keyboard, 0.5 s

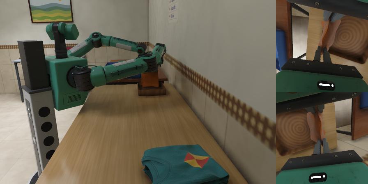R 143 334 1703, -12 92 38, -4 -38 92, 8. L 43 338 1704, 9 92 38, 4 37 -93, 9. Base. Camera 497, -1 29 96, 100 2 0

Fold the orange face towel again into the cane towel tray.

R> d1 f4 i2 x3 L> d1 f5 i2 x4
